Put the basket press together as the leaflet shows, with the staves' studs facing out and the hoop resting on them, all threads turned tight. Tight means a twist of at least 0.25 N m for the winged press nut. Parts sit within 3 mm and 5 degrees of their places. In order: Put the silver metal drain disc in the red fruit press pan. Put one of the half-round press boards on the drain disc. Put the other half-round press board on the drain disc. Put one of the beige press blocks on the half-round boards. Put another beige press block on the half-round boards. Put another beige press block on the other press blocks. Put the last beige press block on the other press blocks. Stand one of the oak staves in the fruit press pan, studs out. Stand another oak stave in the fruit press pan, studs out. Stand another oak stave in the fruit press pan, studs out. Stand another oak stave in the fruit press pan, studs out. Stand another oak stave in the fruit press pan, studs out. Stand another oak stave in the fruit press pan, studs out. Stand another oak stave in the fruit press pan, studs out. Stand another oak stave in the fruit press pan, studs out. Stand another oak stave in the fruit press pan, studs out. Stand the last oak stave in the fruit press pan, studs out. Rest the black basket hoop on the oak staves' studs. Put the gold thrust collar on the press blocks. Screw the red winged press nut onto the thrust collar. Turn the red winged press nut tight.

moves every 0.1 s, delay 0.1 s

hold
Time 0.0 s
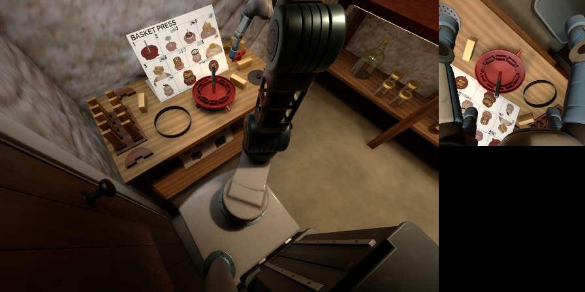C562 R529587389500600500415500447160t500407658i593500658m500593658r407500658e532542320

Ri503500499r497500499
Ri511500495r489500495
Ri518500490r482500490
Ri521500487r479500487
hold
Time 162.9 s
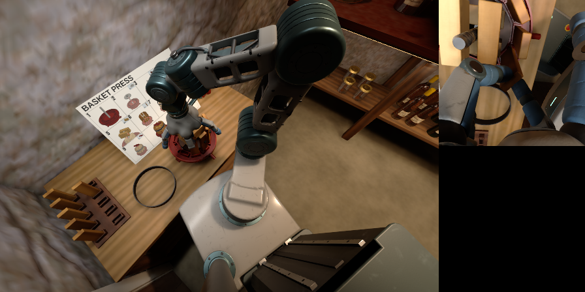C562 R475637329509600503525500403005t500488655i598500655m500512656r403500656e534542318

R500506500
R500505500
R500504500
hold
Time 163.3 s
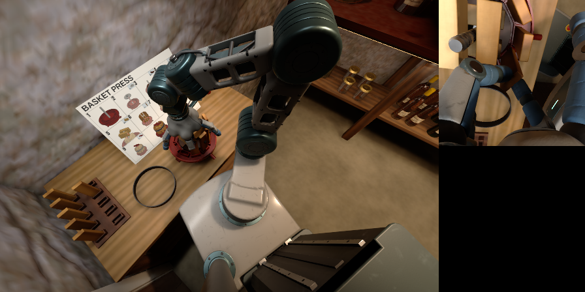C562 R475639329509600503525500403005t500488655i598500655m500512656r403500656e533542318

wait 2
Rt500515491m500475484
R500499500t500504498m500494497
Rt500498500m500502500
Rt500498500m500502500
hold
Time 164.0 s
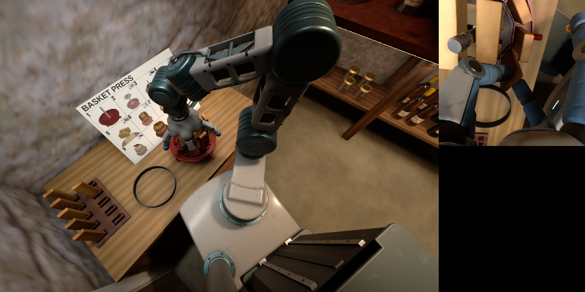C562 R475639329509600503525500403009t500486656i598500655m500514657r403500656e533542318

hold
Ri502500499m500501500r498500499
R500499500
R499496500
R497487499499499500500t500499501i511500494m500501500r489500494
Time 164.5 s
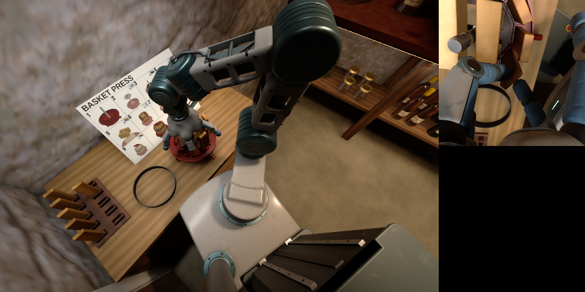C562 R475639329509600503525500403011t500485656i599500655m500516657r402500655e533542318

R492481497499498500500t500498501i517500490m500502500r485500492
R480483493499497500500t500497501i517500489r481500488
R466491488498495500500i515500490m500502501r484500489
R453498483498492501500i509500493r489500491
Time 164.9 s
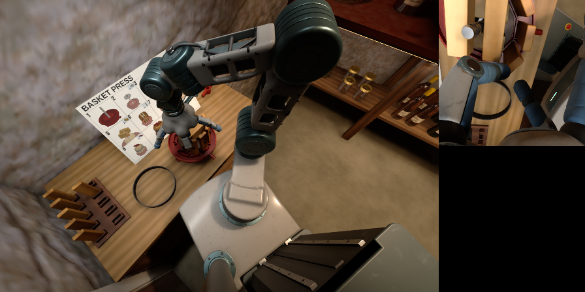C562 R471633328508600502528499404014t500483657i613500647m500517657r388500648e532542319

R445502479498490502500i506500495
R442503477498490502500i503500497r497500497
R442504476498489502500r498500498
R443504476498489503500
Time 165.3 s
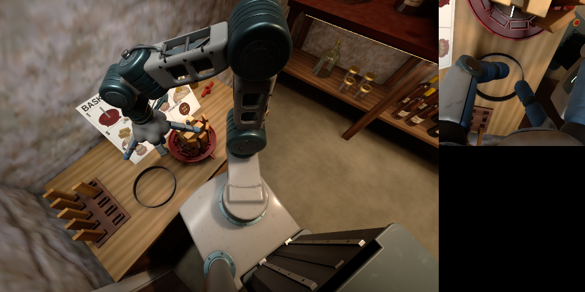C562 R450633319507600500540497408017t500482657i623500639m500518658r377500639e512542320

R443504476498489504500e453510495
R443505476499490504500
R443506476499490504500
R442506476499489504500
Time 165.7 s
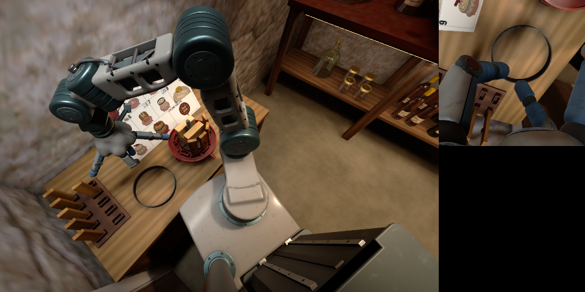C562 R426635309504600498554496416017t500482657i624500639m500518658r376500638e490546317

R442506477499489504500
R443505477499490504500
R444505477499490504500
R446506478499490504500
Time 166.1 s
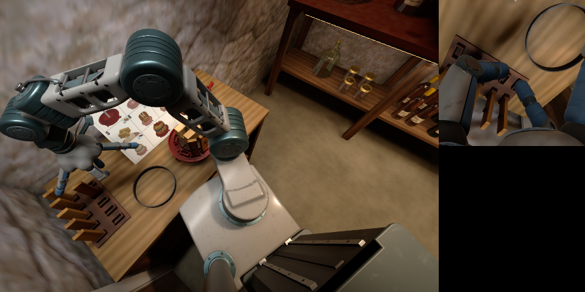C562 R401637299500600497566498425017t500482657i624500639m500518658r376500638e469552312

R451507480499491504500
R463509485499493503500
R477510491500496502500
R490506497
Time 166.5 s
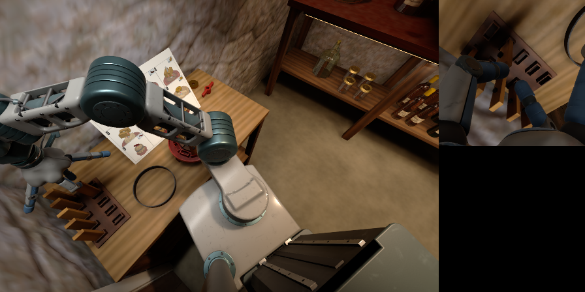C562 R382640290497600495576499435017t500482657i624500639m500518658r376500638e453559306

hold
hold
hold
hold
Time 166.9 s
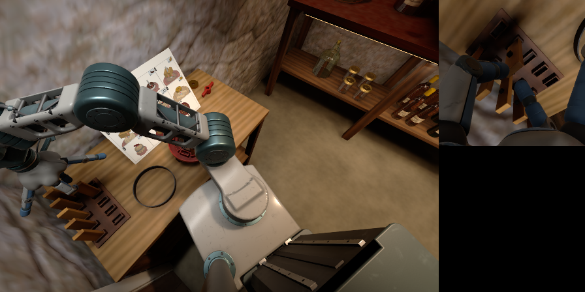C562 R379642289496600496576500436017t500482657i624500639m500518658r376500638e450561305

hold
R500512500
R500522500499501500500
R500518501e498508503
R500506501
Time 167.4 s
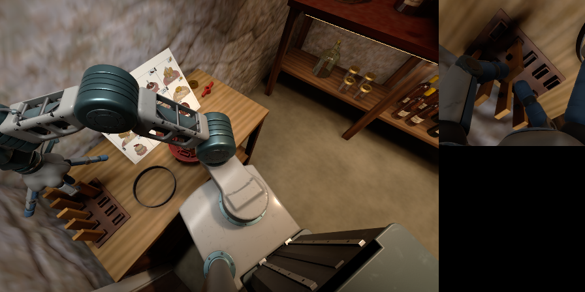C562 R379646289496600495576500435017t500482657i624500639m500518658r376500638e449562305

hold
hold
hold
Rt500504501m500495500
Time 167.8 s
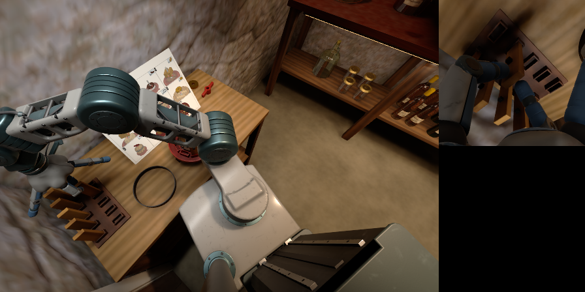C562 R379648289496600495576499435017t500482657i624500639m500518658r376500638e449563306

hold
Rt500505500m500495500
Rt500504498m500495498
Rt500511494i498500502m500484491r502500502
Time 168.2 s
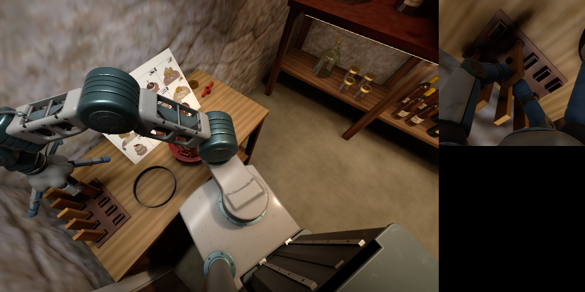C562 R379648289496600495576499435010t500486658i624500639m500515658r376500638e449563306

Rt500517490i494500505m500474483r506500505
Rt500516490i493500506m500474483r507500506
R500499500t500516490i493500506m500473482r507500506
Rt500517490i493500505m500472481r507500505
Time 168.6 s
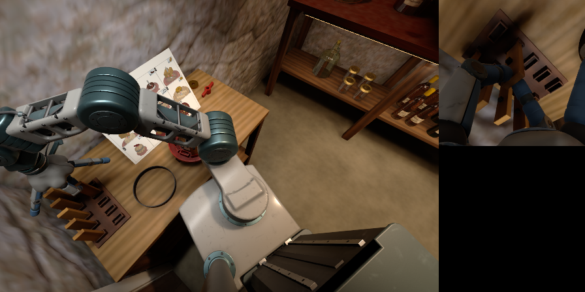C562 R379648289496600495576499435006t500488656i619500643m500513657r381500642e449563306

R500498500t500518489i493500505m500470479r507500505
R500490500t500519488i493500505m500469478r507500505
R500478500i493500505r507500505
R504473502500506500500i493500504r507500505
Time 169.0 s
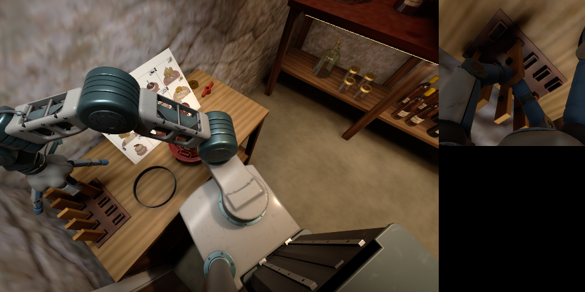C562 R379647289496600495576499435005t500488656i611500649m500513657r389500649e450563306

R512477505500516499500i497500502r504500503
R520483509500528498500i499500501r501500500
R528489512499539497500i498500501m500469477r497500498
R533493514499547496500i499500500
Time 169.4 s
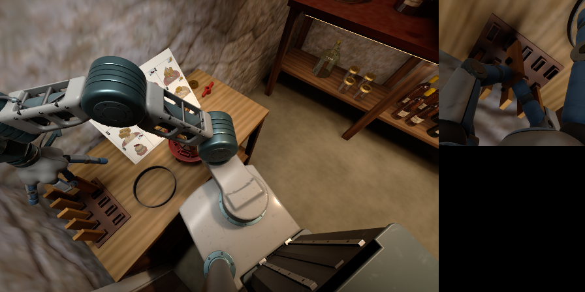C562 R383637291496600496560499420005t500488656i606500652m500513657r394500653e455558307

R535496516499550496500i501500499r497500498
R535496516499550496500i499500501m500468477
R535497515499550497500i496500502
R535496515499550497500i498500501m500468476
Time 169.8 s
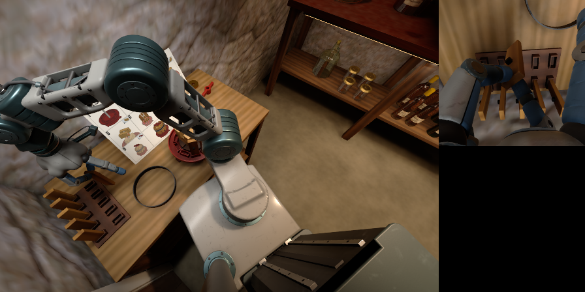C562 R397635298498600496494496400005t500488656i605500652m500513657r391500651e468551311

R534496515500550496500i501500499
R534496516500551496500i499500500
R533496516500551496500
R534495516500550497500
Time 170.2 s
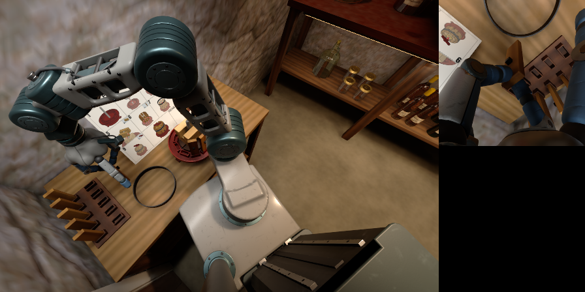C562 R412633304499600497428497430005t500488656i603500653m500512656r391500650e481546315

R533495515500550497500i496500502
R533495515500551497500
R533495515500551497500
R533496516500550497500
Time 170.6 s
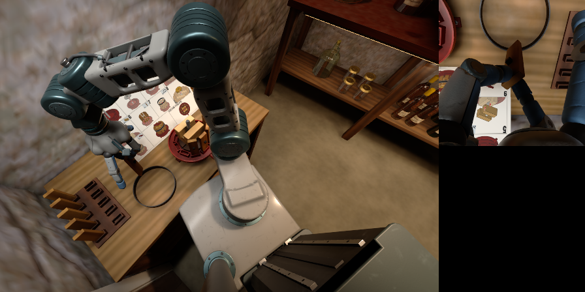C562 R426631311501600497400500497005t500488656i599500655m500512656r391500650e494543317

R533496516501550497500
R533497516501550497500
R534498516501550497500
R534499517501551497500
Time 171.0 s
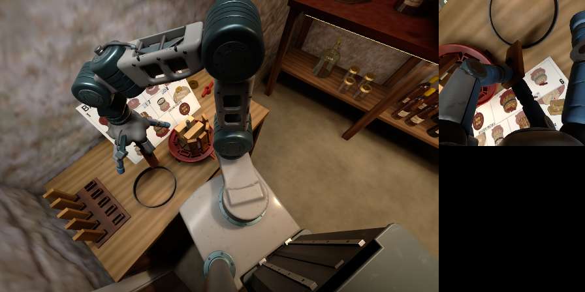C562 R440630318502600497424503565005t500488656i598500656m500512656r391500650e507542319

R533500517502551497500e528500503
R532502517502549497500
R533504517502547497500
R528506515502541497500
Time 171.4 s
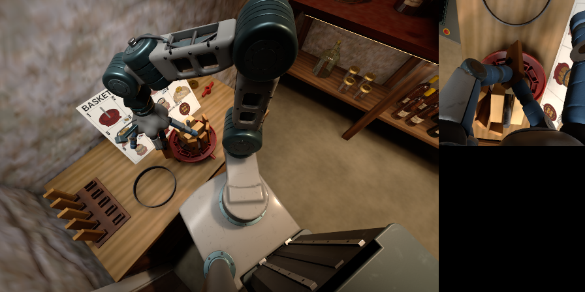C562 R454630325504600498487503599005t500488656i598500656m500512656r391500650e519542320

R521509511502532497500
R513508507501520499500
R505504503500509500500
hold
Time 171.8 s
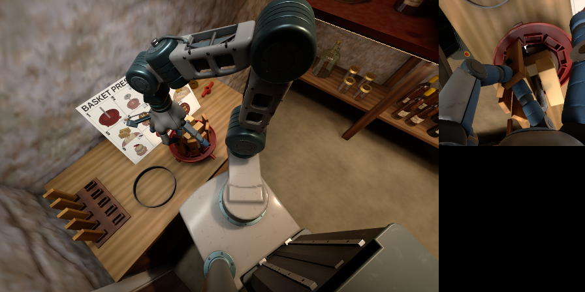C562 R463633330505600498534500594005t500488656i598500656m500512656r391500650e526542319

R500500500
hold
hold
R501501501
R502503502
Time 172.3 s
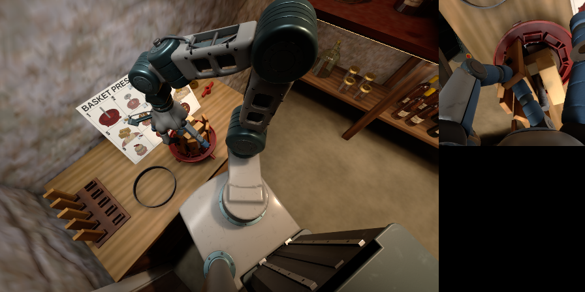C562 R463634330505600497536501593005t500488656i598500656m500512656r391500650e526542319

R502505502
R501506501501500500500
R500506500
R500505499
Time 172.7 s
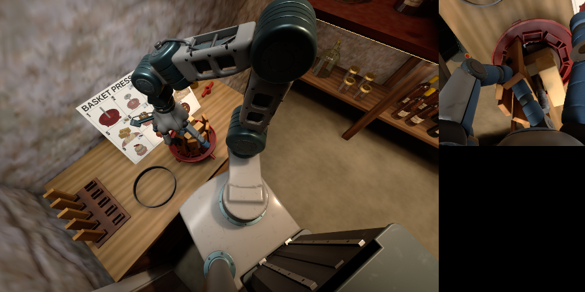C562 R464636331505600498536500593005t500488656i598500656m500512656r391500650e525542319

R500505500
R500506500
R500506500i499500500m500467475
R500506500
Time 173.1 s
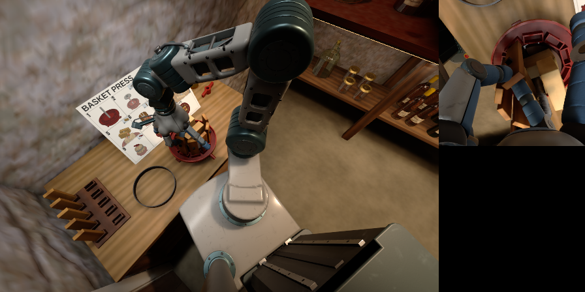C562 R464638331505600498536500593005t500488656i598500656m500512656r391500650e524542319

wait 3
Rt500512494m500479487
Rt500502499m500496498
Rt500498500m500502500
Rt500497500m500503500
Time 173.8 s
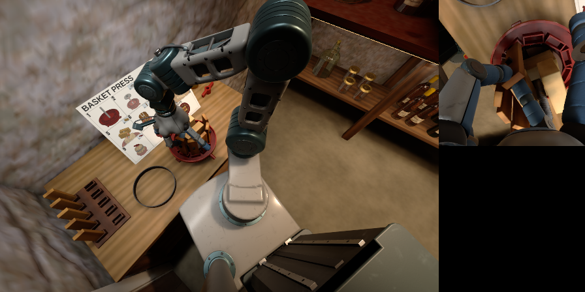C562 R464640331505600498536500593008t500487657i597500656m500514657r391500650e524542319

hold
hold
Rt500499500i508500496m500501500r496500497
R500499500t500498500i517500490m500502500r493500495
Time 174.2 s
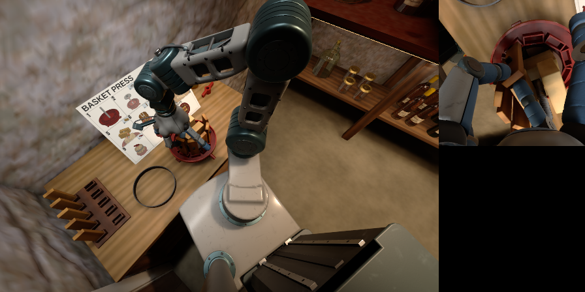C562 R464639331505600498536500593012t500485657i597500656m500516657r391500650e524542319

R499495499i518500489
R498486499500498500500t500498501i517500488r494500495
R497482499500496500500i512500491r494500495
R499488499r494500495
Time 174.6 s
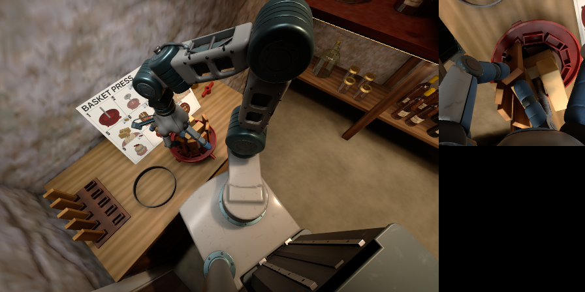C562 R464637330505600498535500594016t500483657i615500645m500518657r384500646e525542319

Ri505500496m500501501r494500495
Rr495500496
hold
hold
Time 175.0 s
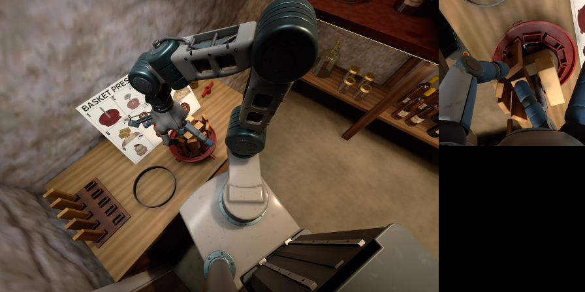C562 R463634330505600498533500595018t500482658i624500638m500519658r378500640e526542319

Ri502500498r498500498
Ri492500507r508500507
Ri486500511r514500511
Ri486500511r514500511
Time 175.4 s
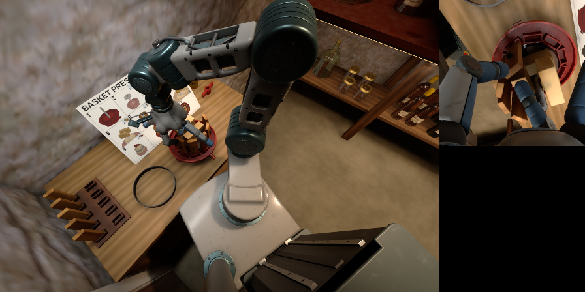C562 R463634330505600498533500595018t500482658i624500638m500519658r377500639e526542319

Ri489500508r511500507
Ri490500506r509500505
Rr508500504
Ri494500503r509500505
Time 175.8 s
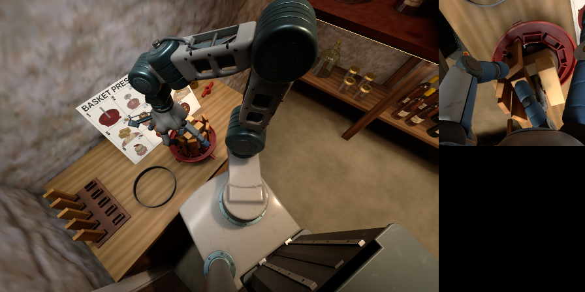C562 R463634330505600498533500595018t500482658i608500651m500519658r393500651e526542319

Ri494500503r509500504
Ri494500503r508500503
Ri494500502
Rr506500502
